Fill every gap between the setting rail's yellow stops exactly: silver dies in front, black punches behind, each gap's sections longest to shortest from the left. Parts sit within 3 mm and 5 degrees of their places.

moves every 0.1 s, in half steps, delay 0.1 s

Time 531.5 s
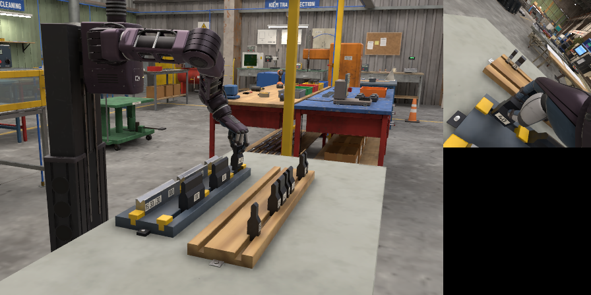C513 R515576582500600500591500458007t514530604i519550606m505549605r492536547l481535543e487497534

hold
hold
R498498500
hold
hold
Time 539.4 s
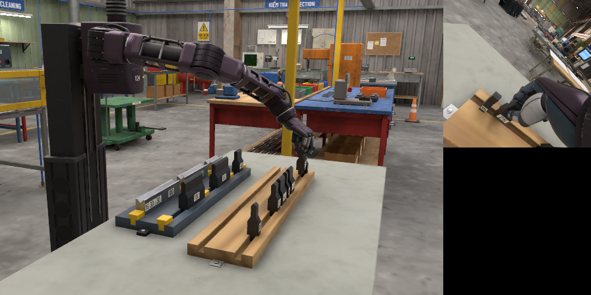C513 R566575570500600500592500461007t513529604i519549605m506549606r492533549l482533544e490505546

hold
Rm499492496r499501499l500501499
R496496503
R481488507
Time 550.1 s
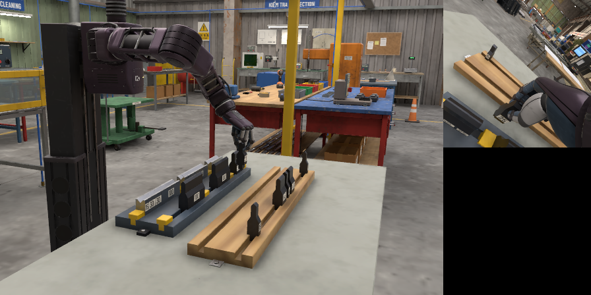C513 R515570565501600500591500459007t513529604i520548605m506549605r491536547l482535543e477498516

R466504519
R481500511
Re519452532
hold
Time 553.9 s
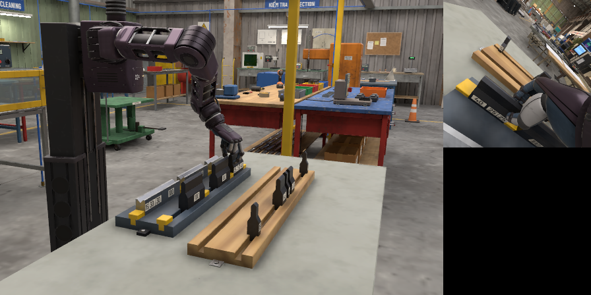C513 R510580569501600501591499459021t513522604i520556605m505556605r491535548l482535544e483495525

R500450500t499500500r500500504l500499503e493460491
R505444495r500500503l500500502e491452491
R519454479498498500500r500500502l500500501
R537468461r500500502l501500501
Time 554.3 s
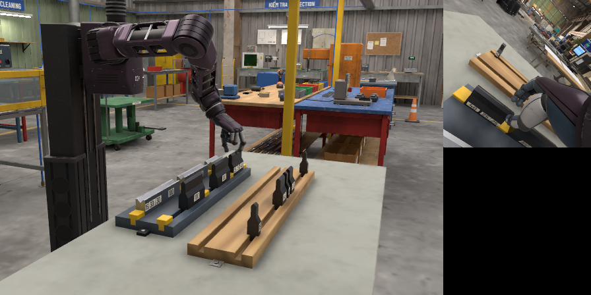C513 R511570568501600500591499459025t513521604i520558605m505558605r492535553l482533547e481486522

R553484442l500500501
R565494430500498500500r500500501l500500501e465508450
R567500428l500500501e462536447
R565504428r500499501e465544452
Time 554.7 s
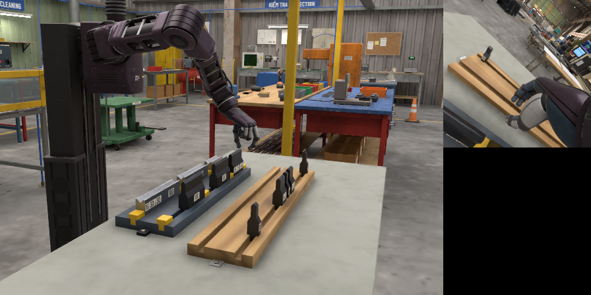C513 R524567555501600500592499460025t512521604i520558605m505558605r492534555l482533549e474488513

R567506428500498500500l501500501e476530469
R569508430e493514491
R570510436
R567510444
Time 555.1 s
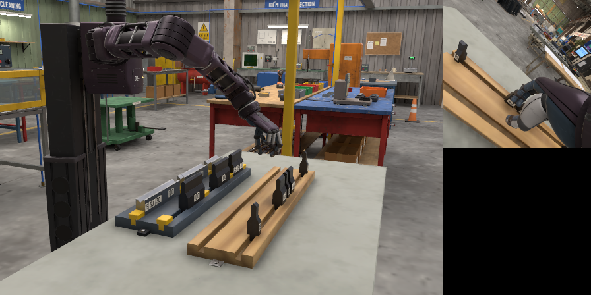C513 R540569537500600500592500461025t512521604i520558605m505558605r492534556l482533550e472492510

R555510460
R539508476
R519506491
hold
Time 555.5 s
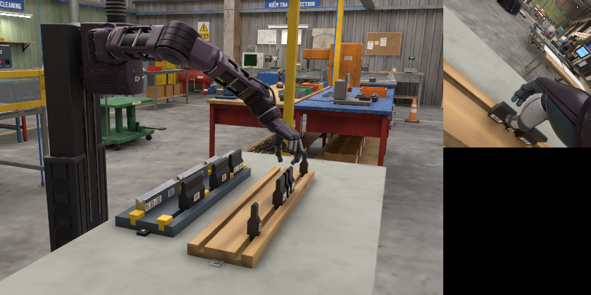C513 R549571531500600500592500461025t512521604i520558605m505558605r492534556l482533550e474495512

hold
hold
R498512502
R498524500
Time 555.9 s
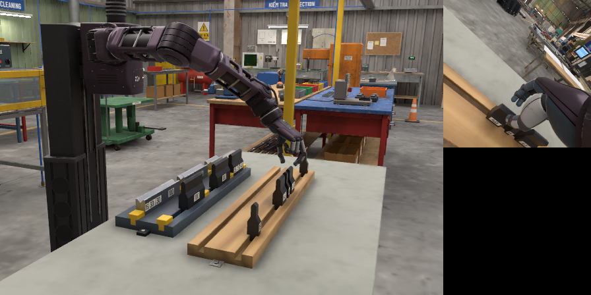C513 R549571531500600500592500461025t512521604i520558605m505558605r492534556l482533550e474496513

R498526502e496526499
R498524502t500505500i500495500m500495500
R498524500
R498524502i500495500m500495500
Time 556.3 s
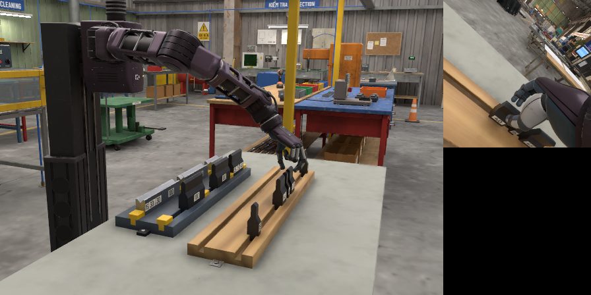C513 R549577531500600500592500461020t512523604i520556605m505555605r492534556l482533550e474501513

R499518504t500504500i500494500m500495500
R499512504t500504500i500495500m500495500
Rt500504500i500494500m500495500
Rt500504500i499500500m500500499
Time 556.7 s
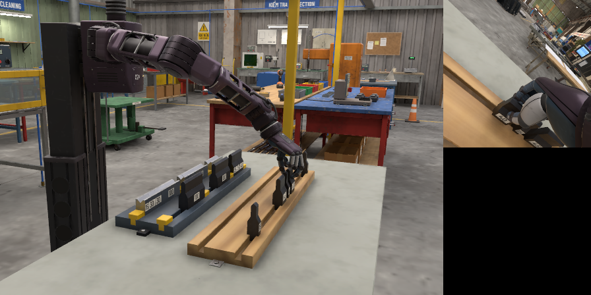C513 R549581531500600500592500461010t513528604i521550606m505550606r492534556l482533550e475503514

R496500503t500504499i499497499m500497499
Rt501510496i498494497m499494497r500500498l500500499
Rt502515494i498489496m499490496l500500498
Rt502516493r500500497
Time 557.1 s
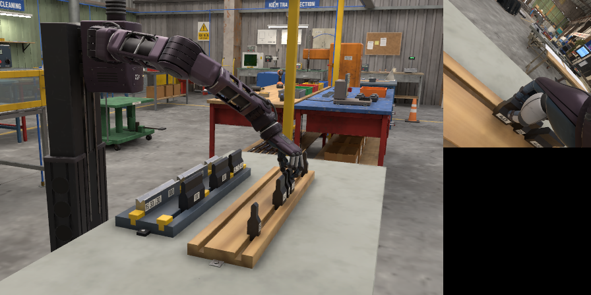C513 R549581531500600500592500461008t513529604i520550605m505550605r492534555l482533549e475503514

Rt502516494l501500498
R496494503m500491496r500500498l501500498
R496488503r500500498
R498480502r500500498l500500498
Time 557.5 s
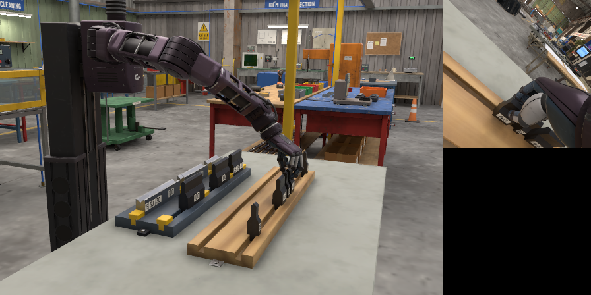C513 R549581531500600500592500461007t513529604i520549605m505549605r492533552l483533547e475503514

R498472502
R498470502r500500498l500500498
R498470502
R498478502
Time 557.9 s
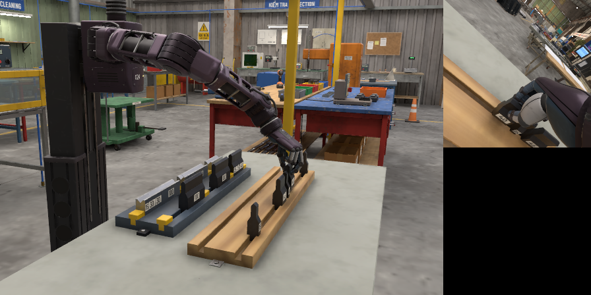C513 R549577531500600500592500461007t513529604i520549605m506549605r492533550l482533545e474500512

Rr500501498l500501499
hold
hold
R483490508
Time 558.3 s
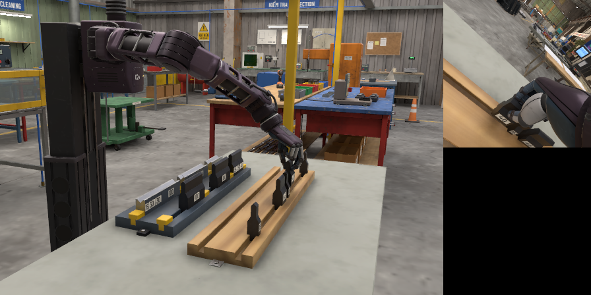C513 R549575530500600500592500461007t513529604i520549605m506549605r492534548l482534543e474499512

R465482511
R442474506e469476464
R425474494e453476452
R414480474e435486442
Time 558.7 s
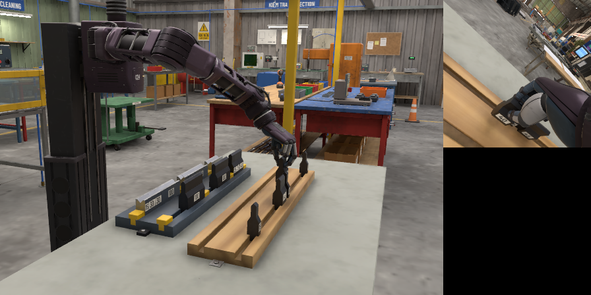C513 R541572531501600499592499461007t513529604i520549605m506549605r492534548l482534543e467496505

R415484457e425490440
R413494452500500500500e420496445
R412498462e414508451
R409500484e418520461
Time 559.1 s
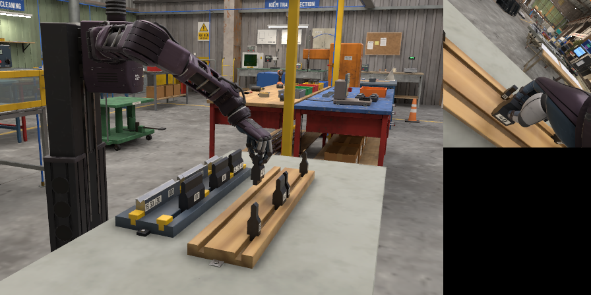C513 R522570522501600500592499461007t513529604i520549605m506549605r492534548l482534543e450496493

R408500509e431516471
R411502530e451510483
R421504541e466510489
R433508540498498500500e479512495
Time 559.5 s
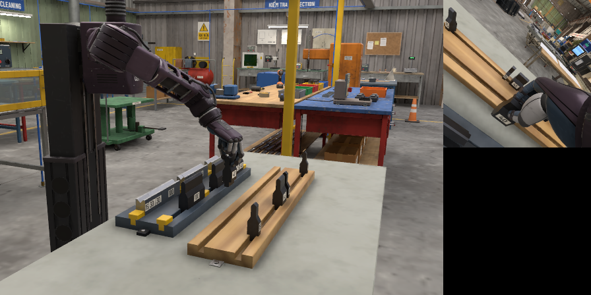C513 R503571525502600500592498461007t513529604i520549605m506549605r492534548l482534543e438499489

R448514531e490512497
R468518519500500500500e498508500
R485520510
R495512507
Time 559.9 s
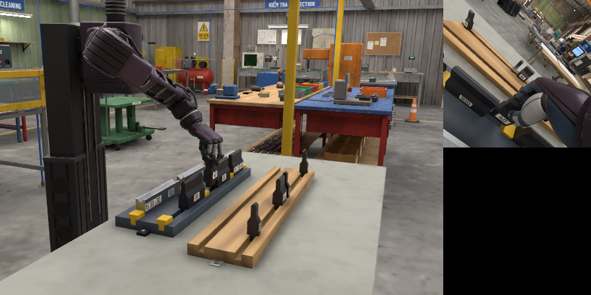C513 R494575530502600499592498461007t513529604i520549605m506549605r492534548l482534543e438501489

hold
hold
hold
hold
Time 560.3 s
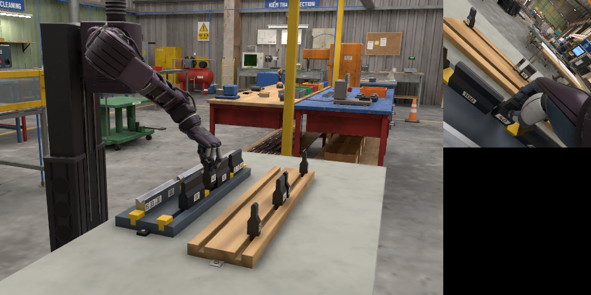C513 R494576531502600499592498462007t513529604i520549605m506549605r492534548l482534543e438501489

R501500506
R501504508500502498500
R501506508
R501506506
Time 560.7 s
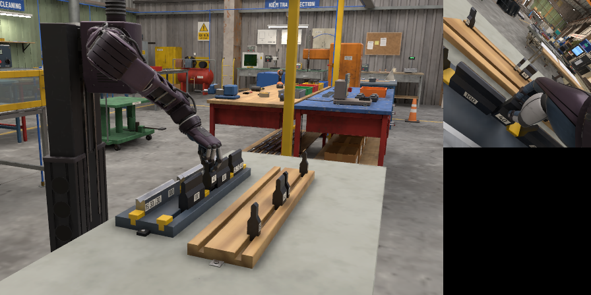C513 R494578531503600499592497461007t513529604i520549605m506549605r492534548l482534543e440502490

R501508504
R499508504
R499506504t501516494i499492497r500501499l500501499
R501504504
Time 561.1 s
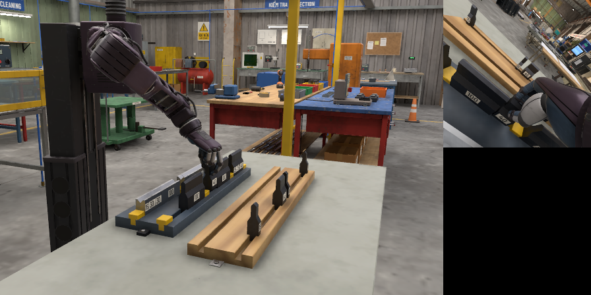C513 R494580532503600499592497461007t513529604i520549605m506549605r492534548l482534543e441504490

R501504506
R501502506
R499500504r499501500
R499498504
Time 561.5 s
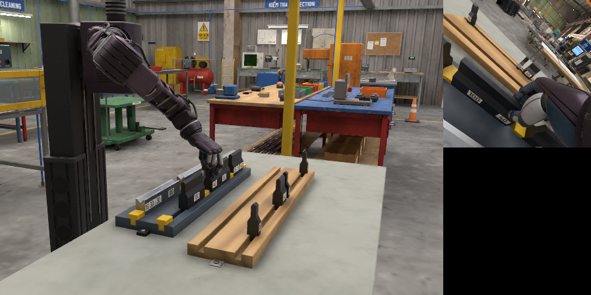C513 R495581532503600499592497461007t512529604i520549605m506549605r492535547l482535542e442504491

R499498504
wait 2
R498500502t501508498i499496499m499495498
Rt501500500i500499500m500499500
R498498502t500498500i500502500m500502500
Rt500496500i500504500m500504500
Rt500492500i500509499m500508499r500500501l500500501
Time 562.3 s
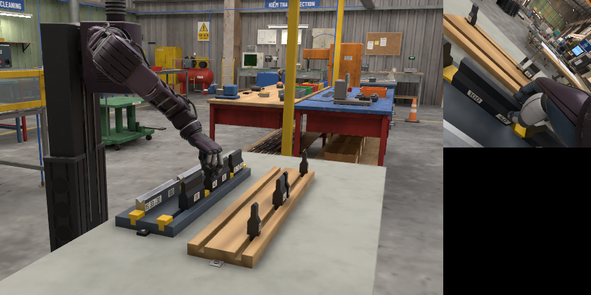C513 R495581532503600499592497461012t512527604i521551606m506551606r491536547l482535542e442504491

R498494500t500494500r501497503l500498504
R498478500i499505500r500498505l500499503
R500460502i499501500r500499503l501498505
R506446499r500500502
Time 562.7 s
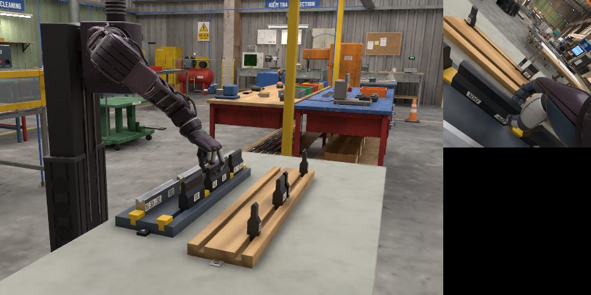C513 R494577532503600499592497461025t512521604i520558605m506558605r491534551l482533546e440502490

R515444494r500500502l501499503
R540456480500500502500
R566474467r500500502l500500501e512478502
R585490458r500500502l500500501e527480508
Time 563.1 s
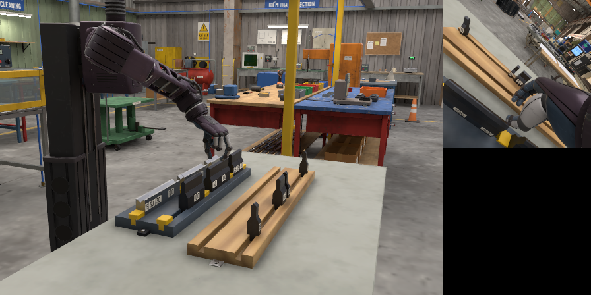C513 R502568528502600499592498461025t512521604i520558605m506558605r492533553l482532549e439498489

R594498453500498502500
R596504450
R596506450r500500501
R596510452
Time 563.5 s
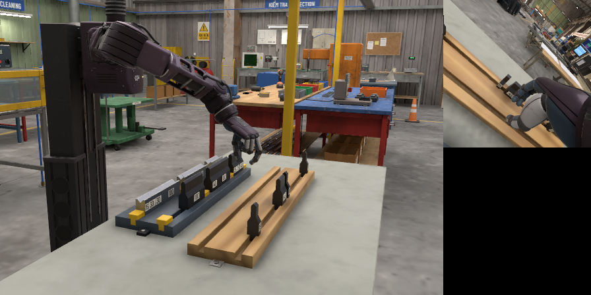C513 R526568515500600500592500462025t512521604i520558605m506558605r492533555l482532550e449496493

R589512455500500500500e557500530
R570512466e549502530
R550510479e536508523
R523506491e520506513
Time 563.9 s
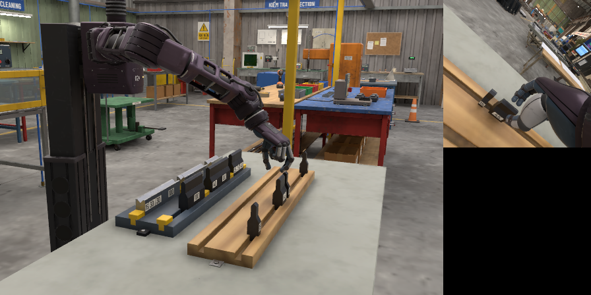C513 R539571509499600500592501462025t512521604i520558605m506558605r492533555l482532550e459497499

hold
R498500502500500498500
hold
hold
